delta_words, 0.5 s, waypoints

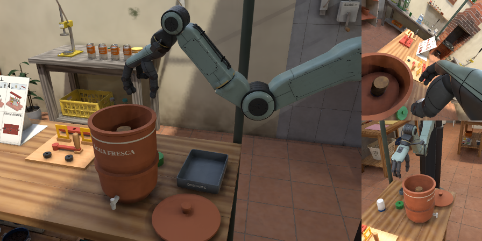R -135 357 931, 0 100 0, -88 0 47, 66, tips 20 13 148, 31 99 150, 8 98 150, -13 48 80. Camera 681, -1 45 89, 100 1 0

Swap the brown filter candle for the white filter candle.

R left 51 down 16 near 107 cw 7 open 1t500500500i500500500m500500500r500501500
